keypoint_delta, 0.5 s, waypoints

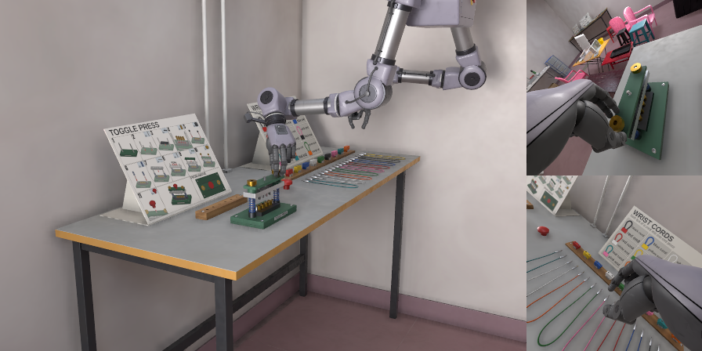R 378 313 2209, -3 99 -13, -97 0 25, 13, tips 15 27 125, 22 67 126, 5 43 74, -11 40 66, -27 38 59. L 37 366 1637, 0 100 0, -25 0 97, 36, tips 15 -21 124, 23 -72 125, 5 -72 125, -11 -40 66, -27 -38 60. Base. Camera 496, 0 23 97, 100 0 0

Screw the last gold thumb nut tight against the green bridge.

R500500500504500499495500502t500500500i500500500m500500500r500500500l500500500 L499500500504499491497499510t500495500i500506500m500506500r500500499l500500499 B500500500
